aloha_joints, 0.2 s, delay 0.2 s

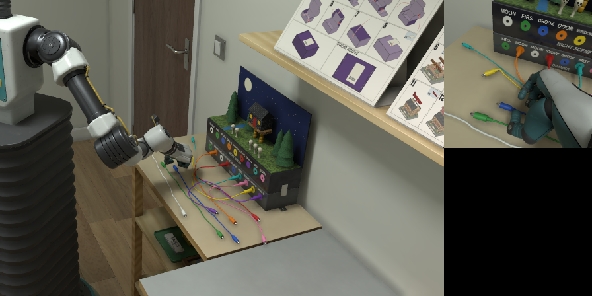R joints -36 47 108 -1 -33 98, 335 -432 41, 32 30 -90, 68 -73 0, 11, tips 17 28 106, 18 65 108, 6 44 74, -10 40 66, -21 39 59. Torso joints 424. Base. Camera -1310 -1098 1067, 84 25 -47, 33 -94 8
[-0.637, 0.821, 1.876, -0.023, -0.578, 1.717, 0.12, 0.017, 0.028, 0.106, 0.018, 0.065, 0.108, 0.006, 0.044, 0.074, -0.010, 0.040, 0.066, -0.021, 0.039, 0.059, 0.424, 0.000, 0.000, 0.000]

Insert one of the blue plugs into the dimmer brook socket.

[-0.586, 0.753, 1.851, 0.023, -0.575, 1.587, 0.12, 0.018, 0.028, 0.107, 0.018, 0.065, 0.108, 0.006, 0.044, 0.074, -0.010, 0.040, 0.065, -0.021, 0.039, 0.059, 0.424, 0.000, 0.000, 0.000]
